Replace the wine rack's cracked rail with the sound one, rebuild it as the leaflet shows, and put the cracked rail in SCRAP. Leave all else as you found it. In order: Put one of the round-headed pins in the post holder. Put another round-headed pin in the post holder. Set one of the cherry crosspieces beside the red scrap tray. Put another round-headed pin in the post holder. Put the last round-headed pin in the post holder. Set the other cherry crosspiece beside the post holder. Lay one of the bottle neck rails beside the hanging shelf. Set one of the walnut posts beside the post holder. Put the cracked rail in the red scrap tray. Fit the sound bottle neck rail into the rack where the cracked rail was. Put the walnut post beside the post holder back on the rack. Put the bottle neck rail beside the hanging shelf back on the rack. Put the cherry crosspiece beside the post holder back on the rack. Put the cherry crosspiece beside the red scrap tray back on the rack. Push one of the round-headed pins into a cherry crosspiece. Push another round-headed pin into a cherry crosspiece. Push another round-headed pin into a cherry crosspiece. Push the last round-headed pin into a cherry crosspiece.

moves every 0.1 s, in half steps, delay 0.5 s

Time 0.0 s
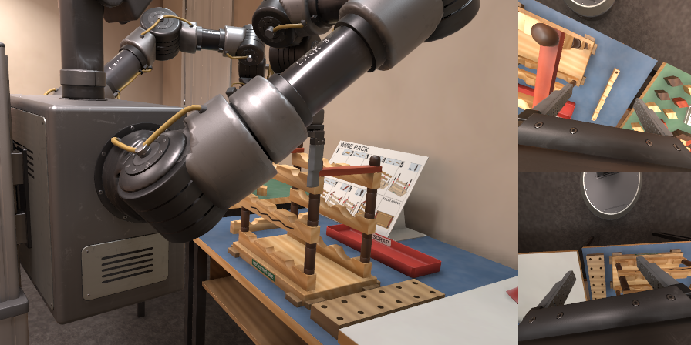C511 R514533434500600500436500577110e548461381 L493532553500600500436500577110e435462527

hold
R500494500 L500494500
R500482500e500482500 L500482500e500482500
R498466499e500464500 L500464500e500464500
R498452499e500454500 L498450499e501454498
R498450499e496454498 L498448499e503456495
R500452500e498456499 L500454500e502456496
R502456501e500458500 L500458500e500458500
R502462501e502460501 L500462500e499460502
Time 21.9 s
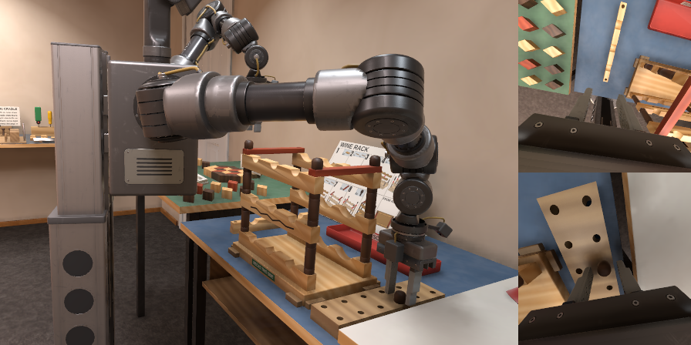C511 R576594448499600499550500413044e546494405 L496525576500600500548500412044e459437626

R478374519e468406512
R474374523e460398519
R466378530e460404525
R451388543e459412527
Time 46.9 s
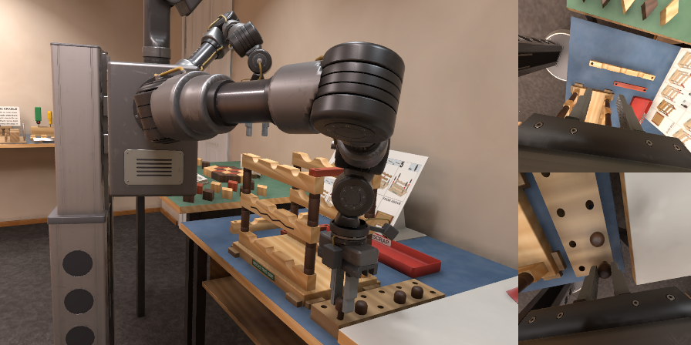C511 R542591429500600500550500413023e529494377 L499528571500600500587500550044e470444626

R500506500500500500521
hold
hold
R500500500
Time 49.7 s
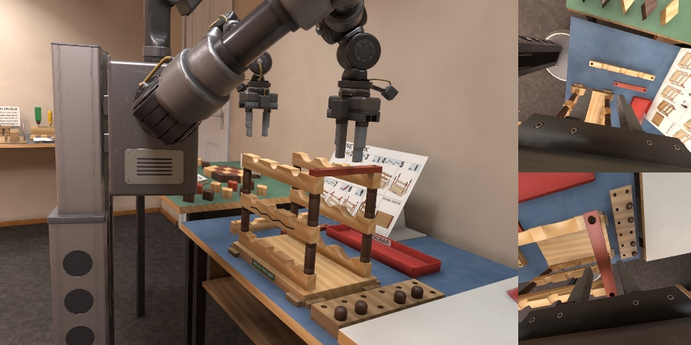C511 R548528469500600500550500413044e528446411 L499528571500600500587500550044e471444626

R501532503
R501532503
R501520503500498500500
R500506500
hold
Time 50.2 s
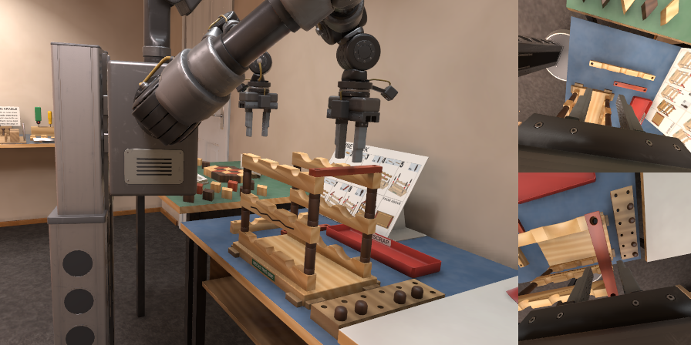C511 R548529470500600500550500413044e528447411 L499528571500600500587500550044e471444626

R498498499500500500460
R500500500500500500460
R500500500500500500460
R500500500500500500469
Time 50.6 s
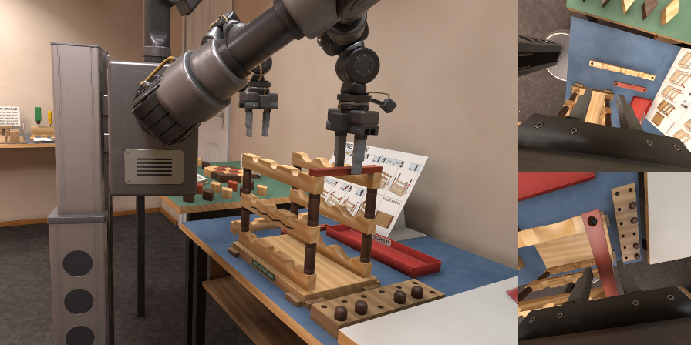C511 R548535470500600500550500413044e531450412 L499528571500600500587500550044e471444626

hold
hold
hold
hold
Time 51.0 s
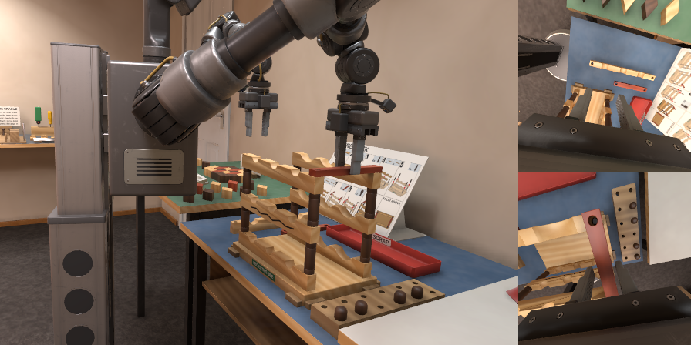C511 R548535470500600500550500414031e531450412 L499528571500600500587500550044e471444626

R500490500 L503498475
R501480498 L507496446
R510470483e481480489 L511496410
R521472465 L515494383
R530514450500502500500 L516494371e561474387
R535566444 L516494366e553478381
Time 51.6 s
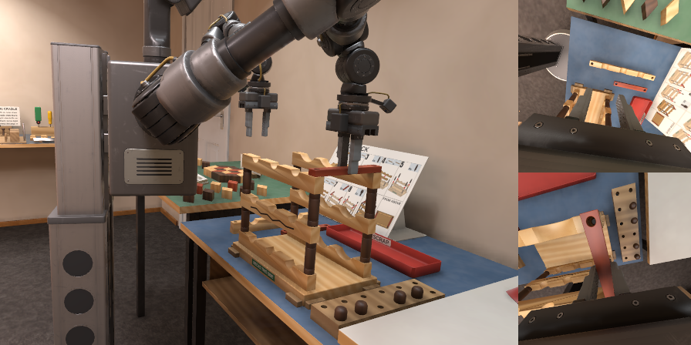C511 R548535470500600500550500414023e531450412 L499528571500600500587500550044e471444626

R532604451 L518494367e548484379
R524622463 L517494369e540492380
R516628474 L516494371e530496379
R511630481 L515498373e523502380
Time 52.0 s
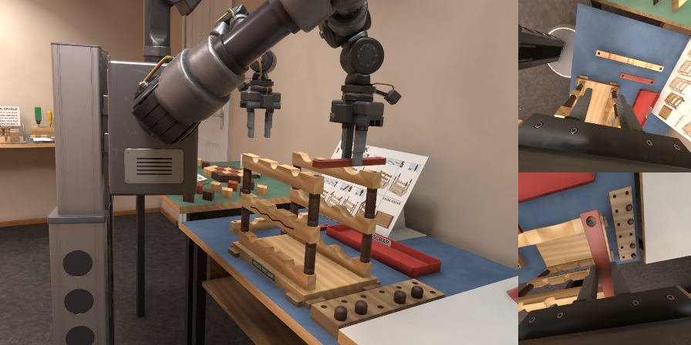C511 R550529467500600500550500414023e528447409 L501527554500600500587500550044e481440612

R509628485e537596491 L512510393e520510399
R509630486e536604490 L508524420e520518423
R505628489e529596498 L507526457e515516458
R504616495e522588501 L504518486
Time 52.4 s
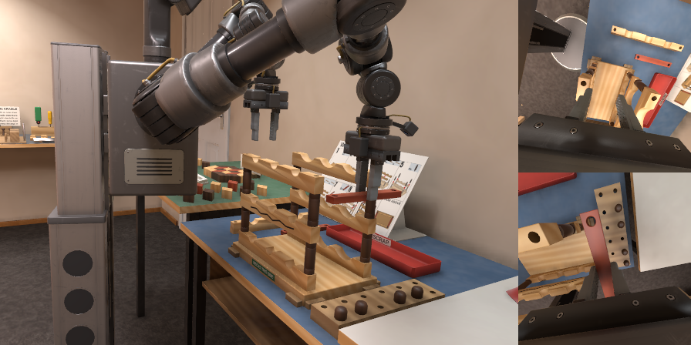C511 R557549456499600500550500413023e533459403 L504526526500600501587500550044e491436585

R502574501e513566501 L501508503
R498534504e505540498 L497504505
R498510504 L497502501
R499506502
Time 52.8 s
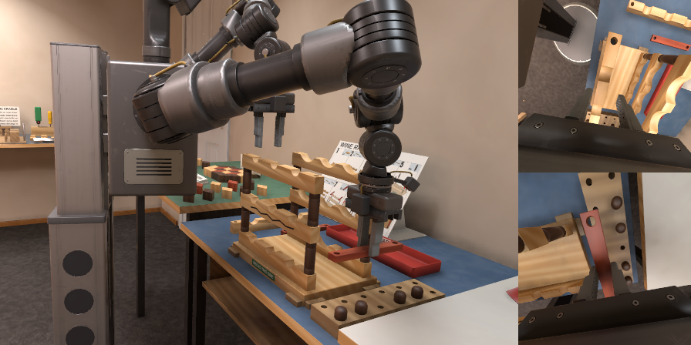C511 R559576452499600500550500413023e542479401 L506528503500600501587500550044e495438563

hold
hold
hold
hold
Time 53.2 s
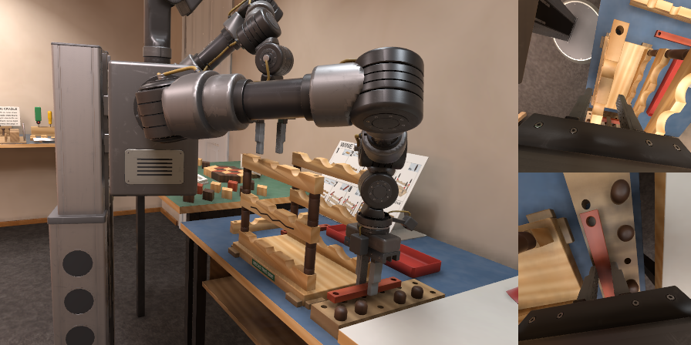C511 R560594452500600500550500413023e545493402 L507531502500600500587500550044e497440561

hold
hold
L499522502
L499544502
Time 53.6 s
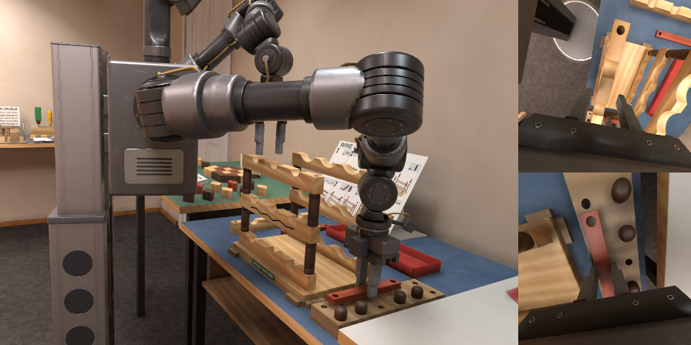C511 R560594452500600500550500413023e545494402 L507531501500600500587500550044e497440561

L499558502
L500554500
L497534501
L497512501
hold
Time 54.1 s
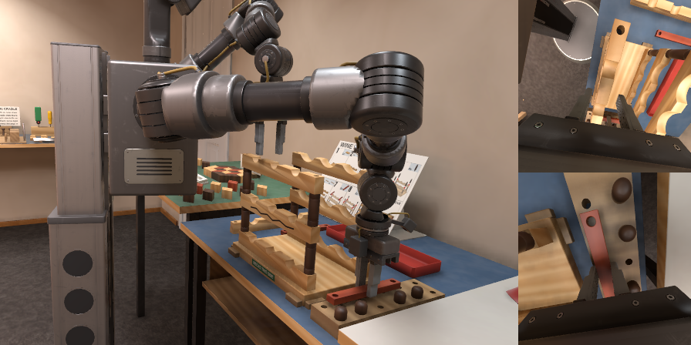C511 R559594452500600500550500413023e545494402 L507533501500600500587500550044e498441561

L498498499500500500460
L500498500500500500460
L500500500500500500460
L500500500500500500471
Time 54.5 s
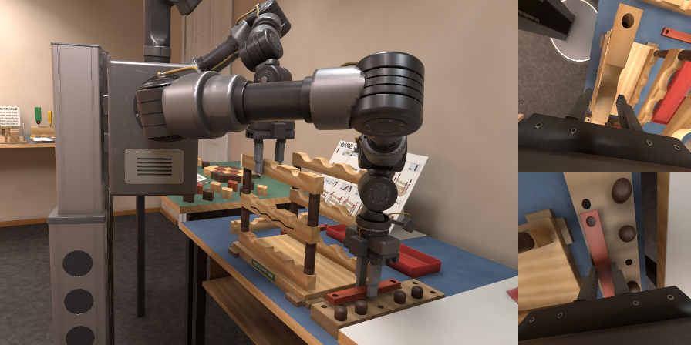C511 R560594452500600500550500413023e545494402 L507543502500600500587500550044e503447559

hold
hold
hold
hold
